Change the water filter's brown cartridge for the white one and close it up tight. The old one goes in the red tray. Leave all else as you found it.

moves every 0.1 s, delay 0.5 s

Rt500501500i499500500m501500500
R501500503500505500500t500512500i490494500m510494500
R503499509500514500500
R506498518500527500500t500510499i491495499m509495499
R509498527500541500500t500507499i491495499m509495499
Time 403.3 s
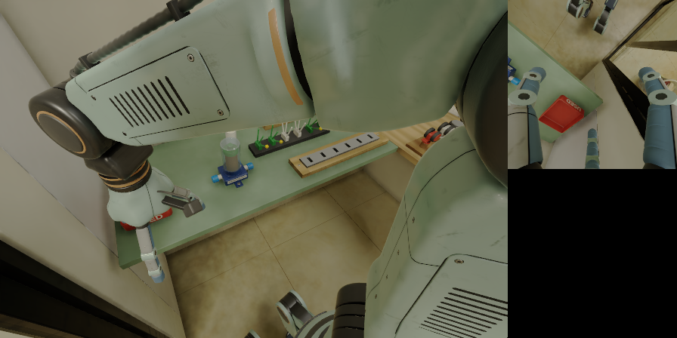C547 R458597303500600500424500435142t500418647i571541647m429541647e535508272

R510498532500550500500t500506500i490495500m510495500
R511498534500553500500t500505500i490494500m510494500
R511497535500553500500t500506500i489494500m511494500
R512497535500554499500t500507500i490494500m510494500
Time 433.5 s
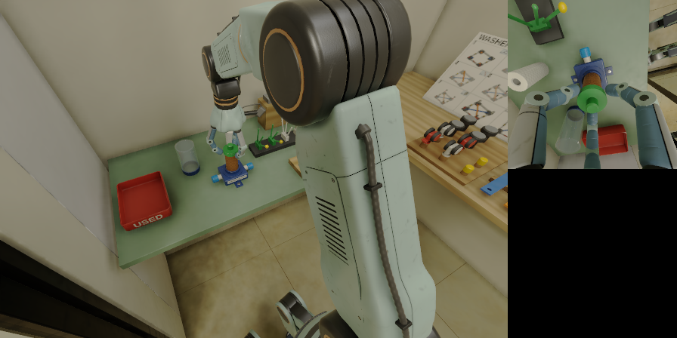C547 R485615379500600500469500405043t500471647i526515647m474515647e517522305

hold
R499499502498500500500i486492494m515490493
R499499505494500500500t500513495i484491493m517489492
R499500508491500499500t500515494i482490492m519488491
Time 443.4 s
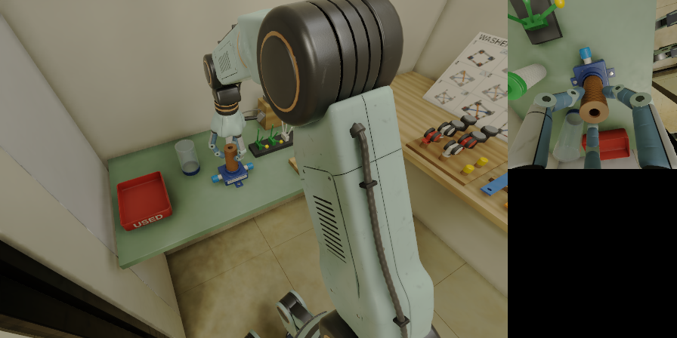C547 R485617379500600500469500405031t500479647i521513646m479513647e517522305

R456497481m519488490
R452499479i483489491
R451500479
R451500479t500513494i486491493m516489492
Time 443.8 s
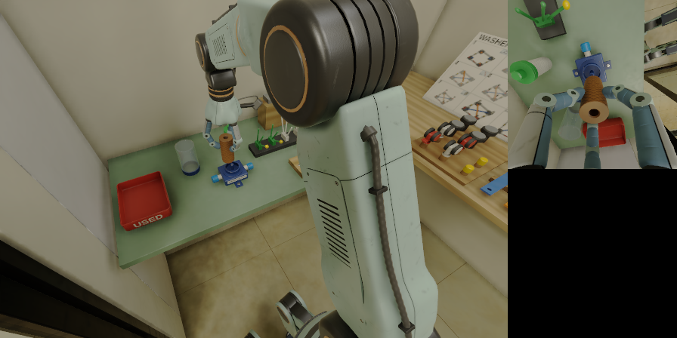C547 R479607377500600500469500405031t500479647i521513646m479513646e517521302

R451501478t500511496i488493495m514491494
R451501478t500513495i486491494m516490493
R454503480t500514493i484490492m517489491
R457506482t500516493i482489491m519488490
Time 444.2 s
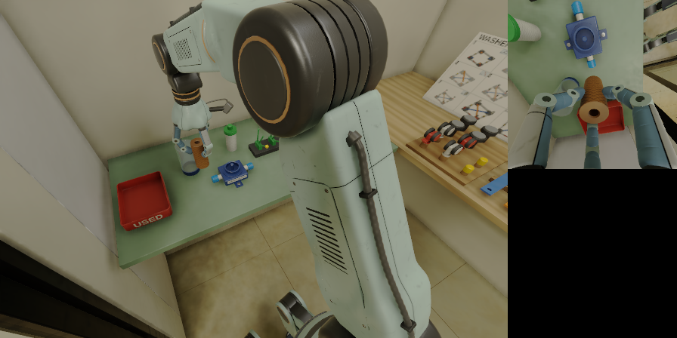C547 R459606368500600500469500405031t500479647i521513646m479513646e510523301

R468515486
R480523491
R492521496t500513494i485491493m516489492
R498515499t500511496i488492495m513491494
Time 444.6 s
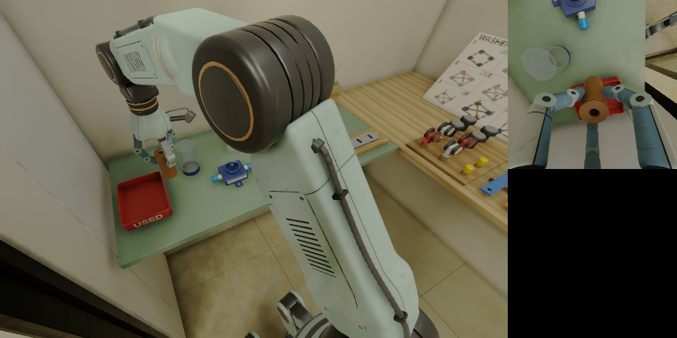C547 R437607359500600500469500405031t500479647i521513646m479513646e500528302

R500508500500500500500
Ri488492494
Rt500512495
hold
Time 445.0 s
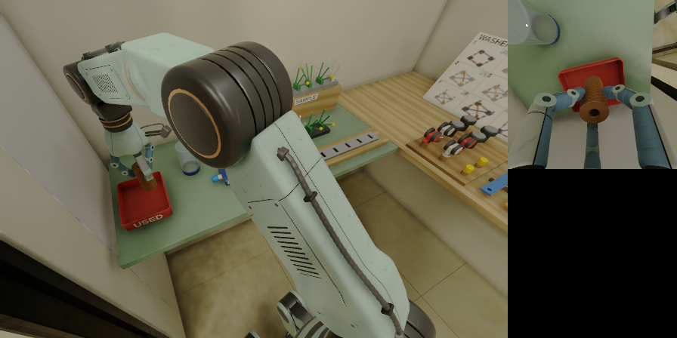C547 R428615355500600500469500405031t500479647i521513646m479513646e494533303

hold
R500504500
R500509500
R500515500
